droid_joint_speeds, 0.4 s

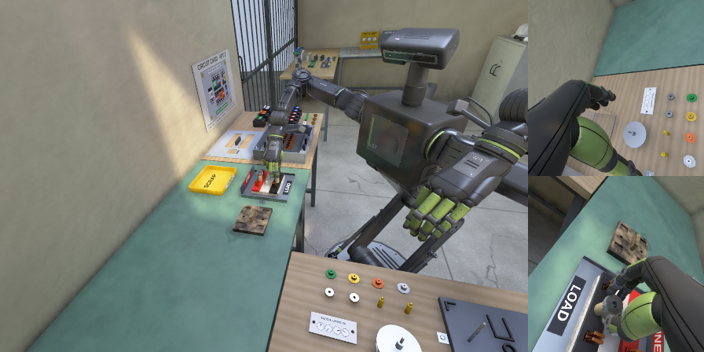R joints 125 69 -134 121 96 -38 -2, 420 -228 930, 0 0 -100, 67 74 0, 22, tips 16 30 124, 24 66 125, 6 68 126, -10 42 56, -22 42 51. L joints 105 84 -53 120 96 -104 35, 337 372 1172, 0 0 -100, -100 0 0, 96, tips 15 12 123, 21 -106 124, 4 -106 125, -13 -107 122, -28 -104 102. Torso joints 380. Base. Camera 739 587 1537, -25 -78 -58, -93 36 -8

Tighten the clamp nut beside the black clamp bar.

[-0.68, 0.01, 0.80, 0.40, -1.42, -0.81, 2.35, 0.93, 0.000, 0.000, 0.000, 0.000, 0.000, 0.000, 0.000, 0.000, 0.000, 0.000, 0.000, 0.000, 0.000, 0.000, 0.000, -0.01, 0.01, 0.00, 0.01, 0.00, 0.01, 0.00, 0.00, 0.000, 0.000, 0.000, 0.000, 0.000, 0.000, 0.000, 0.000, 0.000, 0.000, 0.000, 0.000, 0.000, 0.000, 0.000, 0.004, 0.000, 0.000, 0.000]
